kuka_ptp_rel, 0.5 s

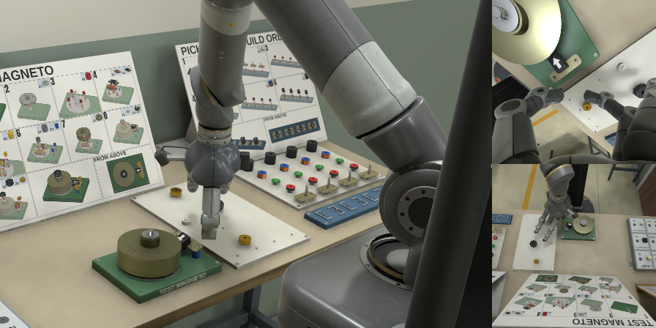R joints -28 41 -43 117 31 43 -12, 532 -78 58, 1 -5 -100, 75 -66 4, 33, tips 0 -29 158, 30 125 157, 0 27 160, -30 124 157. Torso joints 789. Camera -412 871 778, 62 -68 -40, -70 -71 11

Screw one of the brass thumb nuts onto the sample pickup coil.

PTP_REL {A1 1.31, A2 6.59, A3 -8.35, A4 -0.56, A5 9.82, A6 6.58, A7 23.11}
GRIP(32.7)
